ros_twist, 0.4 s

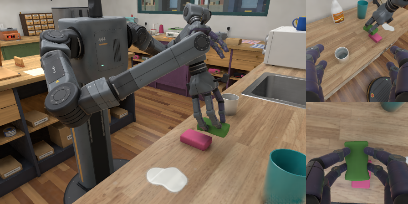R 681 -35 1004, 42 -2 -91, 11 -99 7, 30, tips 22 -24 175, 22 25 176, -22 31 176, -22 -31 176. L 496 250 1171, 60 -50 -62, -62 -78 2, 151, tips 22 88 176, 22 -88 176, -22 -88 176, -22 88 176. Camera 931 -684 1381, -57 71 -41, 78 62 -1

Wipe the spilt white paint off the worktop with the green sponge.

right_twist: {linear: {x: -0.006, y: -0.222, z: -0.001}, angular: {x: -0.12, y: 0.00, z: -0.07}}
right_gripper: {position: 0.027}
right_thumb: {thumb_x: 0.000, thumb_y: 0.000, thumb_z: 0.000}
right_index: {index_x: 0.000, index_y: 0.000, index_z: 0.000}
right_middle: {middle_x: 0.000, middle_y: 0.000, middle_z: 0.000}
right_ring: {ring_x: 0.000, ring_y: 0.000, ring_z: 0.000}
left_twist: {linear: {x: 0.000, y: 0.000, z: 0.000}, angular: {x: 0.00, y: 0.00, z: 0.00}}
left_gripper: {position: 0.151}
left_thumb: {thumb_x: 0.000, thumb_y: 0.000, thumb_z: 0.000}
left_index: {index_x: 0.000, index_y: 0.000, index_z: 0.000}
left_middle: {middle_x: 0.000, middle_y: 0.000, middle_z: 0.000}
left_ring: {ring_x: 0.000, ring_y: 0.000, ring_z: 0.000}
